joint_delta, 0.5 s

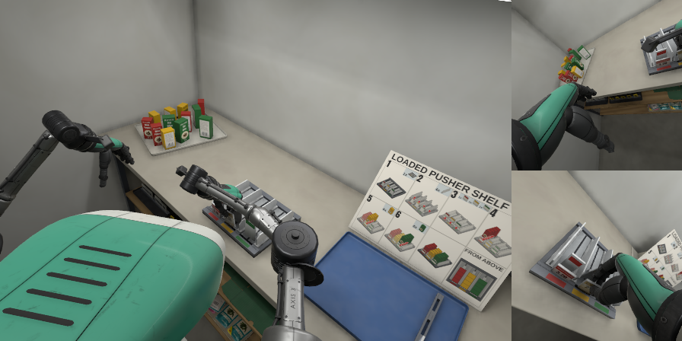R joints 106 -4 -92 68 56 -100 93, 584 70 79, -1 -13 -99, 89 -45 5, 0, tips 14 38 124, 24 53 125, 6 53 125, -10 42 56, -22 42 51. L joints 57 74 -9 113 75 -97 24, 481 377 228, 0 0 -100, -100 0 0, 96, tips 15 12 123, 21 -106 124, 4 -106 125, -13 -107 122, -28 -104 102. Torso joints 188. Base. Camera -56 -194 772, 77 22 -60, 32 -95 6

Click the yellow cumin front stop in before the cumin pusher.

R488499494496492510504499t500511496i499494497m500495498r500499500l501499501 L502498498499499499500500 B500500500
